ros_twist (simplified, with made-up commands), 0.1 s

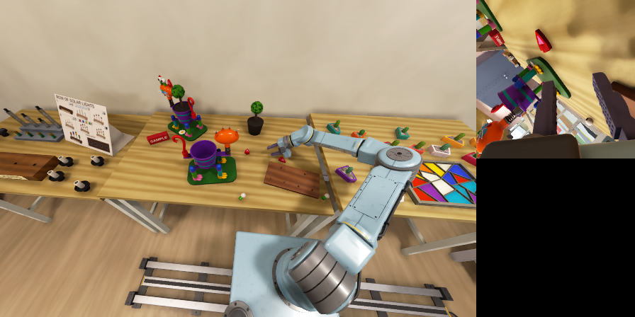R 607 78 69, 5 81 -59, -28 -55 -79, 37. Base. Camera 16 192 694, 63 6 -78, 10 -100 0

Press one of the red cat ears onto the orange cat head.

twist: {linear: {x: 0.002, y: -0.042, z: -0.001}, angular: {x: 0.11, y: 0.48, z: -0.54}}
gripper: {position: 0.037}
cmd_vel: {linear: {x: 0.000, y: 0.000}, angular: {z: 0.00}}
